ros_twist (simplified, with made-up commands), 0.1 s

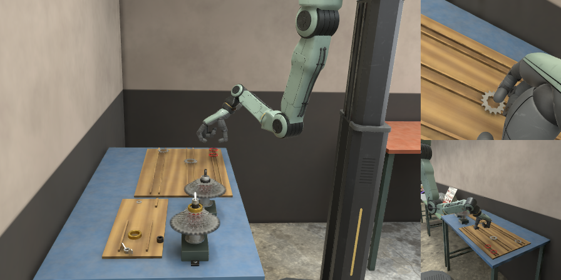R 453 -283 116, -2 20 -98, 99 10 0, 31, tips 21 21 130, 21 91 132, 8 53 90, -13 49 80. Base. Camera 298 1452 678, 9 -95 -30, -99 -10 2

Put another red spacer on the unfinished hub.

twist: {linear: {x: 0.011, y: -0.191, z: -0.099}, angular: {x: 0.10, y: -0.01, z: 0.13}}
gripper: {position: 0.031}
thumb: {thumb_x: 0.000, thumb_y: 0.000, thumb_z: 0.000}
index: {index_x: 0.000, index_y: 0.000, index_z: 0.000}
middle: {middle_x: 0.000, middle_y: 0.000, middle_z: 0.000}
ring: {ring_x: 0.000, ring_y: 0.000, ring_z: 0.000}
cmd_vel: {linear: {x: 0.000, y: 0.000}, angular: {z: 0.00}}
